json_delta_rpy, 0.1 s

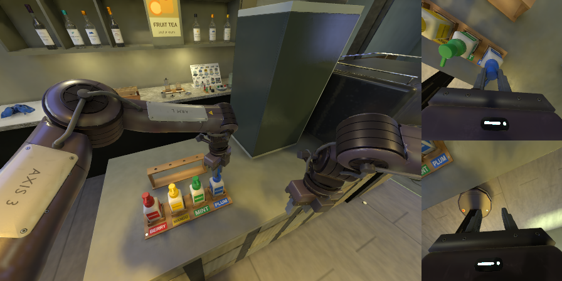R 341 -263 222, 0 0 -100, 8 -100 0, 44. L 522 -30 169, 0 0 -100, 76 -65 0, 24. Base. Camera 142 -3 646, 78 0 -63, 0 -100 0

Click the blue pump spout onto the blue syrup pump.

{"left": {"grip": 0.40}}
